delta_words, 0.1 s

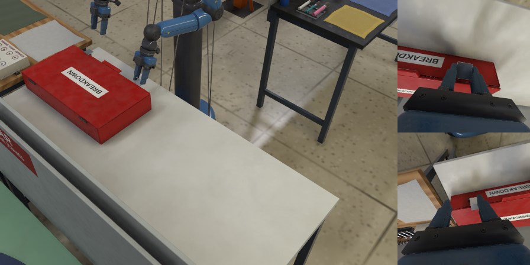R -458 1135 1770, -20 96 -22, 74 0 -68, 60. L -237 1216 1492, -28 91 -32, 76 0 -65, 34. Base. Camera 1305, 2 72 69, 100 -3 0

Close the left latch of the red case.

R right 0 L left 5 up 6 near 5 tipnear 1 close 5 B500500500
